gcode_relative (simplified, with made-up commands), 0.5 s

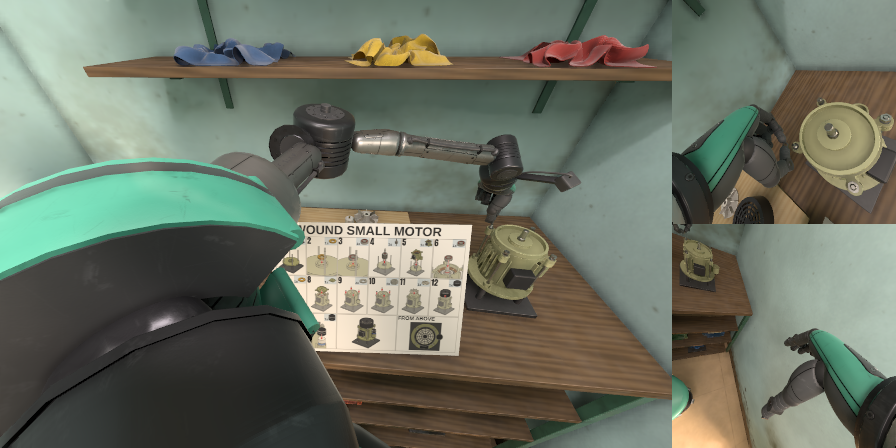R 259 -377 481, 0 0 -100, 99 14 0, 96, tips 15 -12 123, 21 106 124, 4 106 125, -13 107 122, -28 104 102. L 638 259 205, 2 -5 -100, -96 -29 -1, 0, tips 17 -36 106, 19 -56 108, 6 -45 63, -10 -43 56, -22 -42 51. Base. Head 57 39. Camera 50 71 583, 42 65 -63, 84 -55 -1

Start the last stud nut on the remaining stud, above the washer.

T2 G91 G1 X0.0 Y-1.2 Z0.0 A-2.5 B-0.1 C0.0 S0.0
